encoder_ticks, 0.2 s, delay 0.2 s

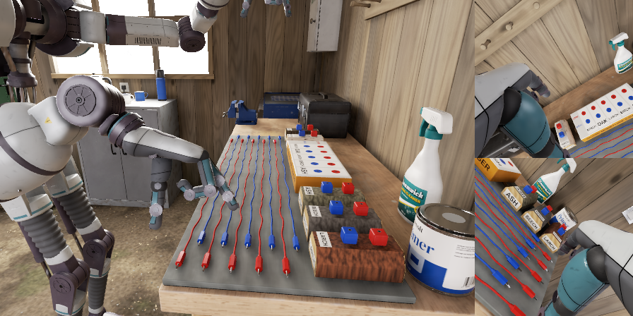R joints 11 36 5 117 25 -69 -2, 628 -439 117, 25 -24 -94, 96 17 21, 85, tips 21 -14 152, 22 129 153, 8 54 93. L joints 91 34 -50 95 55 -103 45, 747 146 517, 0 0 -100, -100 0 0, 86, tips 22 14 152, 22 -129 153, 8 -55 93. Torso joints 567. Base. Camera 749 -879 377, -9 94 -33, 100 9 0
2179,2463,2103,3381,2328,1257,2031,85,21,-14,152,22,129,153,8,54,93,3080,2430,1484,3134,2679,872,2558,86,22,14,152,22,-129,153,8,-55,93,567,0,0,2048

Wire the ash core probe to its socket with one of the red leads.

2156,2473,2109,3370,2289,1187,2098,86,21,-14,152,22,129,153,8,54,93,3080,2430,1484,3134,2679,872,2558,85,22,14,152,23,-130,153,8,-55,93,567,0,0,2048
